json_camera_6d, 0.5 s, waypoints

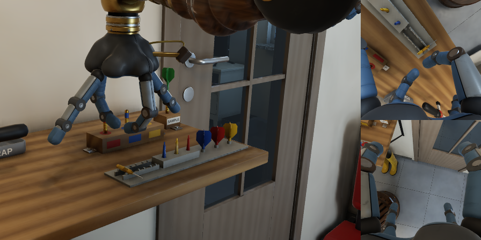R 440 -191 1130, -54 61 57, 84 33 44, 195, tips 0 -110 179, 109 0 179, 0 109 179, -109 0 179. L -108 18 885, -4 96 28, 75 22 -62, 18, tips 0 19 163, 146 0 157, 0 -19 163, -146 0 158. Base. Camera 363, 4 -96 -28
{"right": {"position": [0.440, -0.191, 1.130], "rotation": [-0.079, -0.718, 0.692, 0.836, 0.330, 0.438], "gripper": 0.195, "thumb": [0.000, -0.110, 0.179], "index": [0.109, 0.000, 0.179], "middle": [0.000, 0.109, 0.179], "ring": [-0.109, 0.000, 0.179]}, "left": {"position": [-0.108, 0.018, 0.885], "rotation": [0.657, -0.186, 0.731, 0.753, 0.216, -0.622], "gripper": 0.018, "thumb": [0.000, 0.019, 0.163], "index": [0.146, 0.000, 0.157], "middle": [0.000, -0.019, 0.163], "ring": [-0.146, 0.000, 0.158]}, "base": [0.000, 0.000, 0.000]}

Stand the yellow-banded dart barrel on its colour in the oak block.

{"right": {"position": [0.441, -0.191, 1.130], "rotation": [-0.079, -0.718, 0.692, 0.836, 0.330, 0.438], "gripper": 0.195, "thumb": [0.000, -0.110, 0.179], "index": [0.109, 0.000, 0.179], "middle": [0.000, 0.109, 0.179], "ring": [-0.109, 0.000, 0.179]}, "left": {"position": [-0.108, 0.016, 0.885], "rotation": [0.708, -0.170, 0.686, 0.705, 0.227, -0.672], "gripper": 0.023, "thumb": [0.000, 0.023, 0.166], "index": [0.144, 0.000, 0.159], "middle": [0.000, -0.023, 0.166], "ring": [-0.144, 0.000, 0.160]}, "base": [0.000, -0.001, 0.000]}
